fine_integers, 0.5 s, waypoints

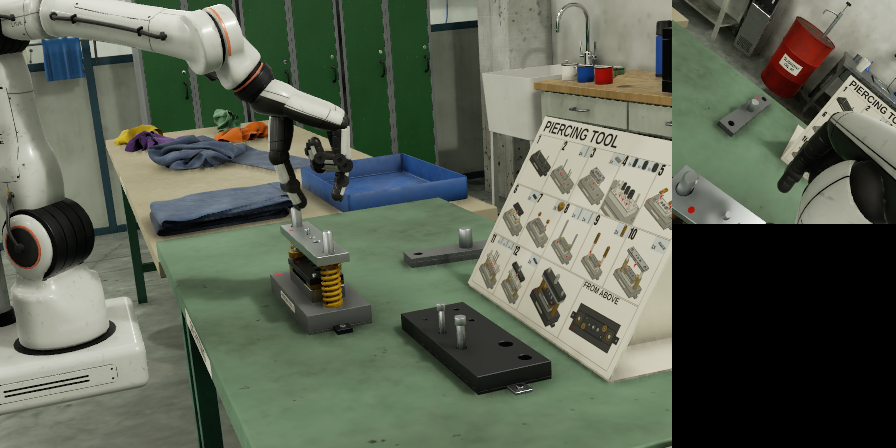R 476 -213 188, 5 1 -100, 100 6 5, 23, tips 21 36 177, 22 98 179, 9 63 100, -14 58 89, -30 56 80. Base. Camera 129 -1501 469, 27 93 -24, 95 -30 -9
47575,-21302,18769,21363,22617,664,2310,2133,3598,17689,2154,9781,17866,905,6294,10013,-1403,5811,8875,-3049,5612,8049,0,0,0

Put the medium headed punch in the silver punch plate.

52539,-35340,17831,22403,21809,333,2247,2127,3571,17688,2135,9760,17859,916,6137,10530,-1401,5797,9288,-3041,5580,8385,-9,-1,3
